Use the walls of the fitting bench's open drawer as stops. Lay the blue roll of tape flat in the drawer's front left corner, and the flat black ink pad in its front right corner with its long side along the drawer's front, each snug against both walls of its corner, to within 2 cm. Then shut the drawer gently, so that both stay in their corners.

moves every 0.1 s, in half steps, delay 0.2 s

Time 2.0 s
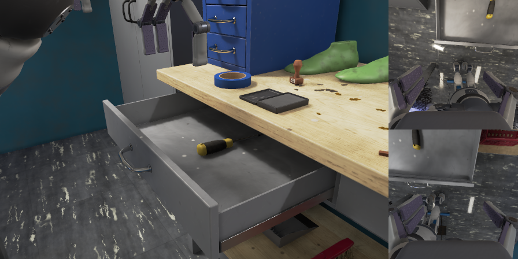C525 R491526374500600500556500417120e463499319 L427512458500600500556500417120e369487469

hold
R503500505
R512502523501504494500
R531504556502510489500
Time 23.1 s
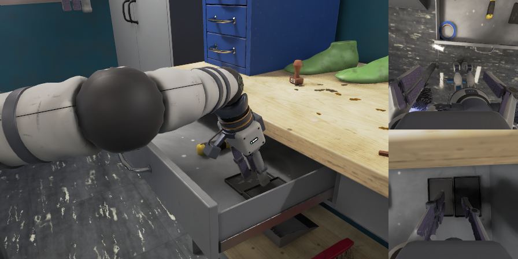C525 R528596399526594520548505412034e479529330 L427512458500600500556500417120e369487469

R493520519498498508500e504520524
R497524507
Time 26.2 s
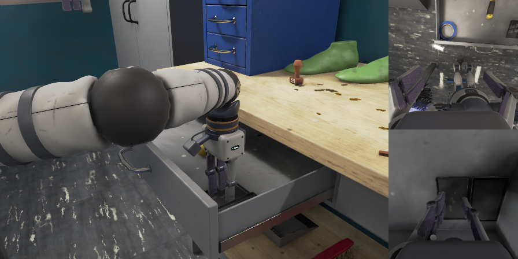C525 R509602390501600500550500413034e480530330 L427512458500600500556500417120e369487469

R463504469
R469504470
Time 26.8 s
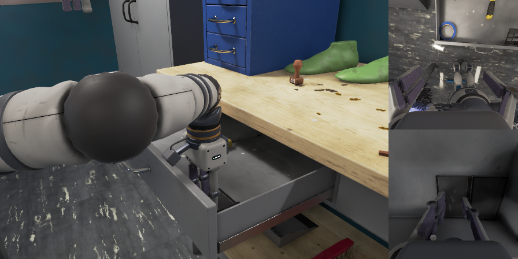C525 R500602382500600500550500413034e477529319 L427512458500600500556500417120e369487469

hold
hold
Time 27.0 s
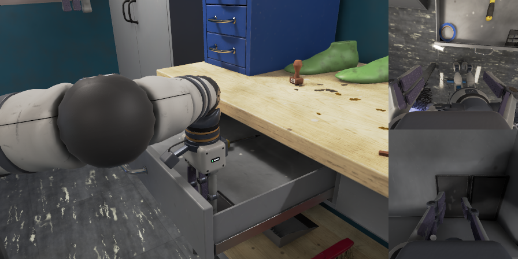C525 R500602380500600500550500413034e477529319 L427512458500600500556500417120e369487469

hold
R502484499
R502460499e497490495
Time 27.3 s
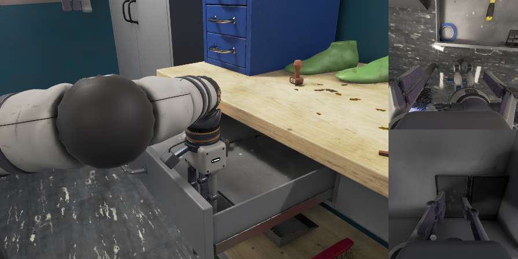C525 R500602380500600500550500413034e477529318 L427512458500600500556500417120e369487469

R503426501e494480494
R503406501
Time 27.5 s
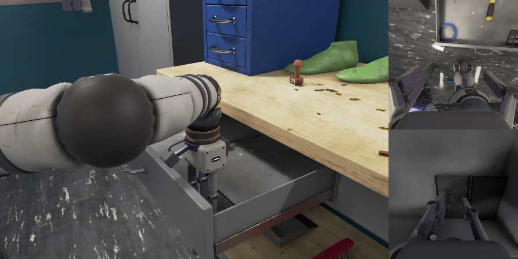C525 R500600380500600500550500413034e477529318 L427512458500600500556500417120e369487469

R504394502
R503388501500500500500
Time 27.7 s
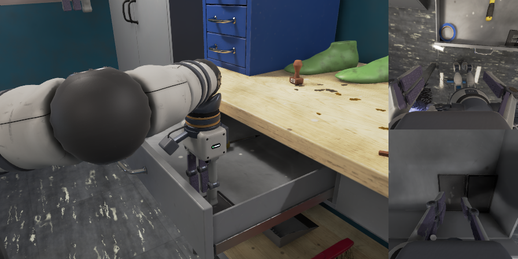C525 R500592380500600500550500413034e476527317 L427512458500600500556500417120e369487469

R492402488501500497500
R480422470503502493500
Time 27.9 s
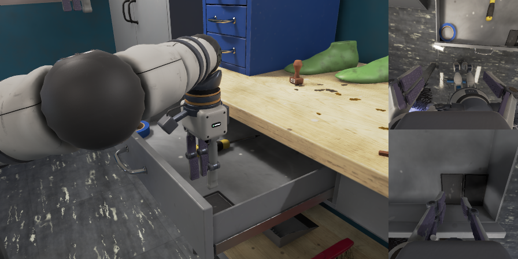C525 R501579380500600501550500413034e475521317 L427512458500600500556500417120e369487469

R462452441505502490500e473504429
R448476419507504488500e464530400
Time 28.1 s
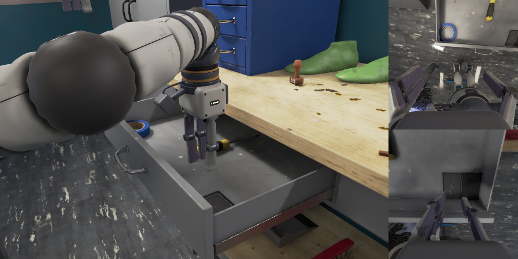C525 R500573379502600501550500413034e474520316 L427512458500600500556500417120e369487469

R436492405507504486500e456554388
R435498404507504486500e449568392
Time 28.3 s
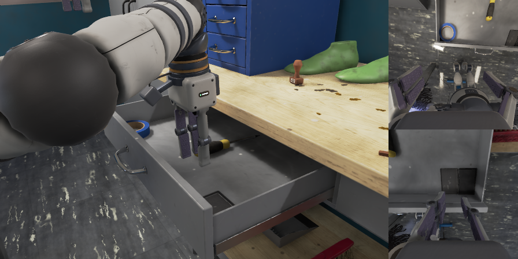C525 R496568373506600503549500413034e471519310 L427512458500600500556500417120e369487469

R442508414506502487500e447570408
R454522430505502490500e450566427
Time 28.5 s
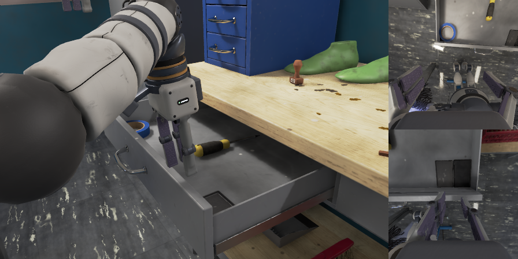C525 R490567364511599506548500412034e467524299 L427512458500600500556500417120e369487469

R473540455503502493500
R492556477
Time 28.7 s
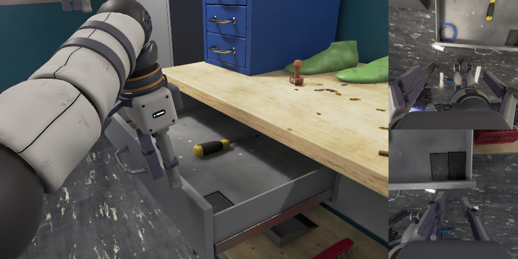C525 R483569354517598509547500412034e459534286 L427512458500600500556500417120e369487469

R507570496
R512576504
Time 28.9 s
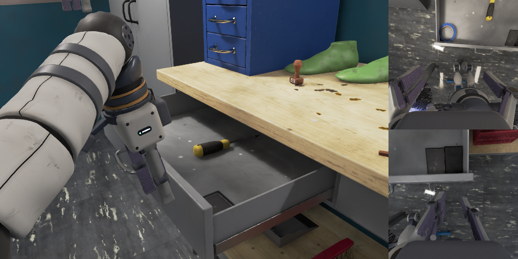C525 R482573352519598510547500412034e457537284 L427512458500600500556500417120e369487469

R512566507
R509550506
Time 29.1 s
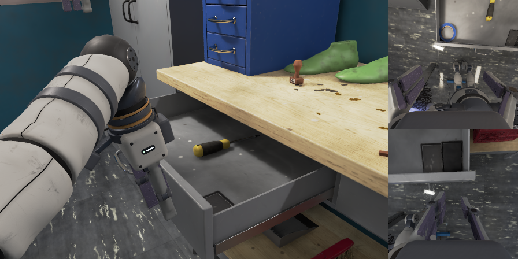C525 R483580351518598509547500412034e456539282 L427512458500600500556500417120e369487469

R513526508
R517510511
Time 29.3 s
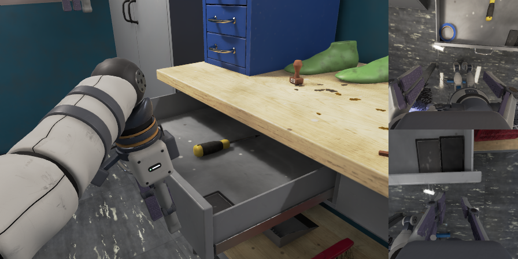C525 R484587352518598509547500412034e456541282 L427512458500600500556500417120e369487469

R522500512
R523500514501500497500
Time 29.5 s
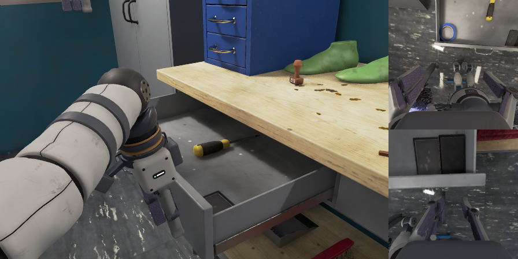C525 R485588353518598509547500412034e456540283 L427512458500600500556500417120e369487469

R525502517504500495500
R531504518506502491500
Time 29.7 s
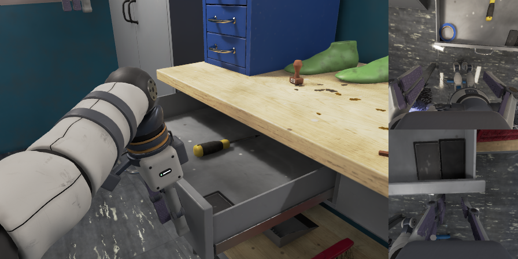C525 R487588354518598509547500412034e458540284 L427512458500600500556500417120e369487469

R535506520507502488500
R539506523506502484500
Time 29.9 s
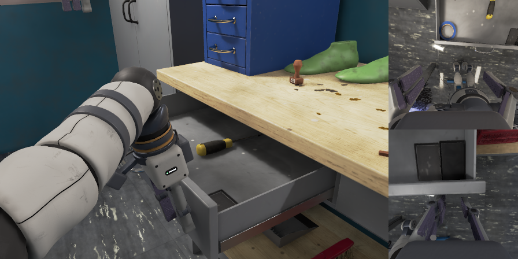C525 R490589356520597511547500412034e459539285 L427512458500600500556500417120e369487469

R546506527510500482500
R553506530511500481500
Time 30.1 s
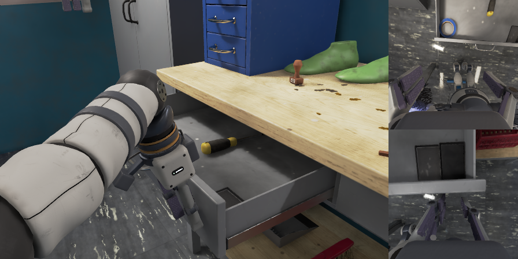C525 R494589358525596513546500411034e460538286 L427512458500600500556500417120e369487469

R561508535512502478500
R564508537513502475500
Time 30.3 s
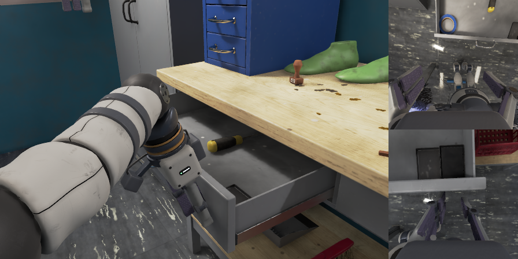C525 R499590361531594516546500411034e461538287 L427512458500600500556500417120e369487469

R569510541514502474500
R573510543513502472500
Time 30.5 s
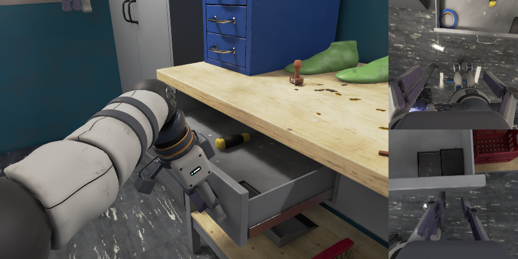C525 R504591364537591518545500411034e462538288 L427512458500600500556500417120e369487469

R574512545515502471500
R577510545515502471500
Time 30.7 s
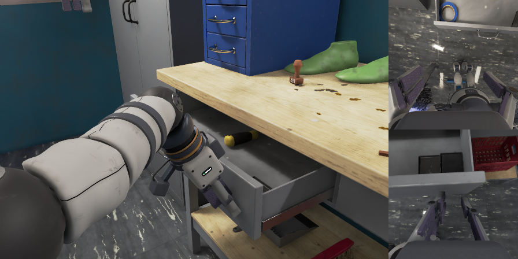C525 R511592368544587522545500410034e464537290 L427512458500600500556500417120e369487469

R576510544515502471500e522510531 Le502500499
R573510543513502472500
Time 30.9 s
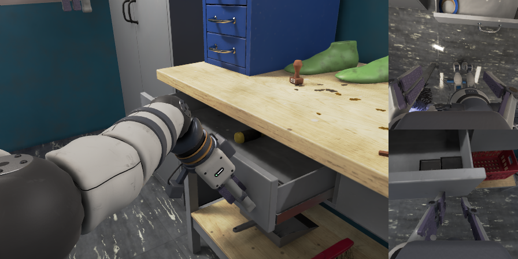C525 R520593373554580526544500410034e467537295 L427512458500600500556500417120e369487469

R567510540514500474500
R563506538513500475500
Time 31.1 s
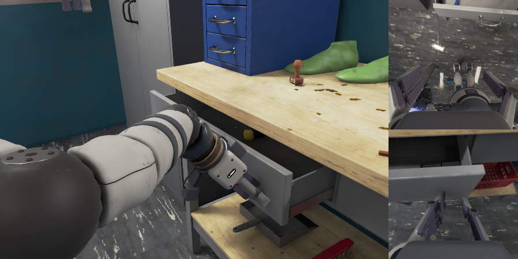C525 R527594378562573529543500410034e470538299 L427512458500600500556500417120e369487469

R560506533511502476500
R553506530510502479500
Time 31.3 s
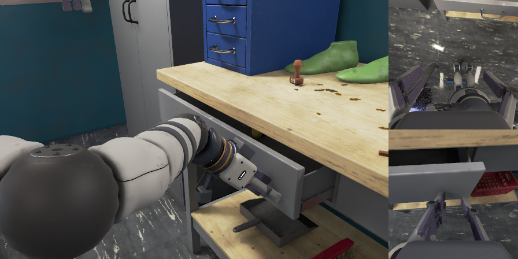C525 R534595381567567532543500410034e472539302 L427512458500600500556500417120e369487469

R546506527510500482500
R540504524507500486500
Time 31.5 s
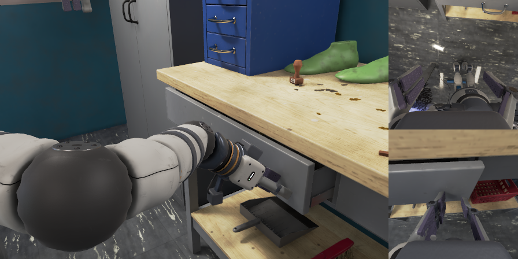C525 R539596384572561533542500409034e474540305 L427512458500600500556500417120e369487469

R534504519506502487500
R530504516505502490500
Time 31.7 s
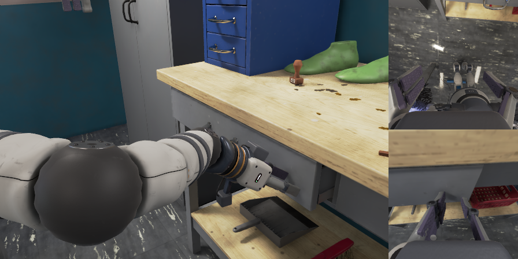C525 R542596386574557535543500410034e474541307 L427512458500600500556500417120e369487469

R522504512505500492500
R515500509503500493500
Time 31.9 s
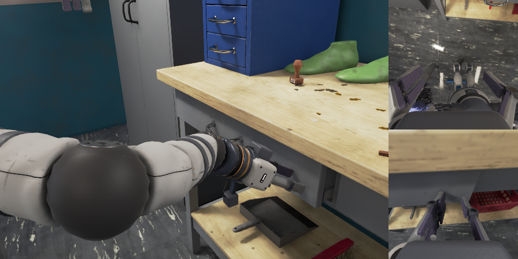C525 R545597388577554535542500409034e476542309 L427512458500600500556500417120e369487469

R508500505
hold
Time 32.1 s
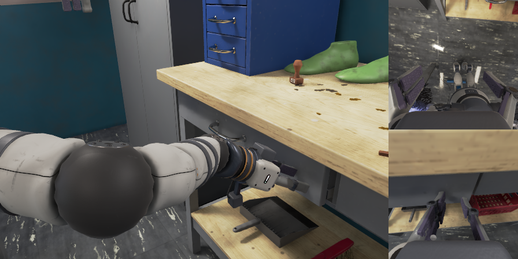C525 R548597390578551536542500409034e476543312 L427512458500600500556500417120e369487469

hold
R500500500
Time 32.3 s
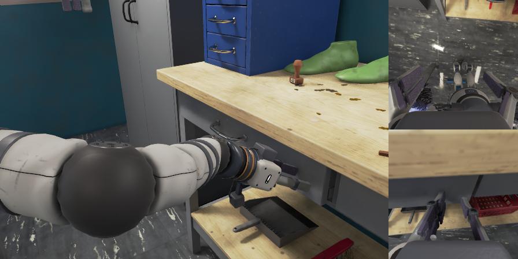C525 R548597390579550536542500409034e476544312 L427512458500600500556500417120e369487469

hold
R503500501
R507500503
R510500505
R510500505
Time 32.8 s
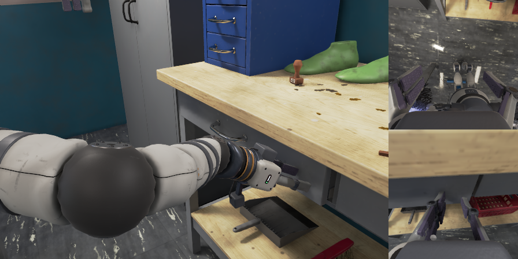C525 R548597390579550536542500409034e477544312 L427512458500600500556500417120e369487469

R509500506
R508500505
